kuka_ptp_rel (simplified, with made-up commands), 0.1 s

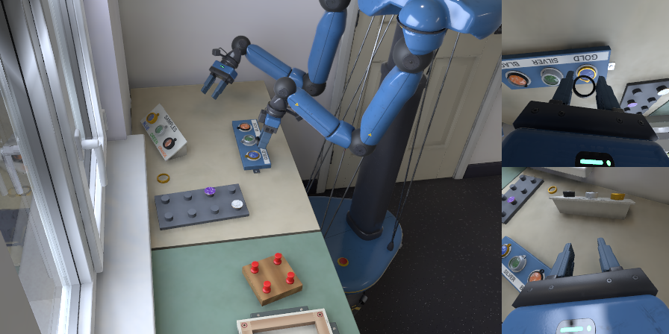R joints 41 -1 118 47 -89 126, 493 -355 119, 72 34 -60, 42 -91 0, 45. L joints -43 8 116 -9 -110 10, 411 -48 82, 28 -5 -96, 48 87 9, 43. Torso joints 641. Base. Camera 1112 1255 1238, -34 -67 -65, -91 42 4

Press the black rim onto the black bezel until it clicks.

R: PTP_REL {A1 -0.02, A2 -0.05, A3 0.11, A4 -0.01, A5 -0.01, A6 0.03}
L: PTP_REL {A1 0.83, A2 1.64, A3 -1.63, A4 4.58, A5 -0.85, A6 7.62}
L: GRIP(32.9)
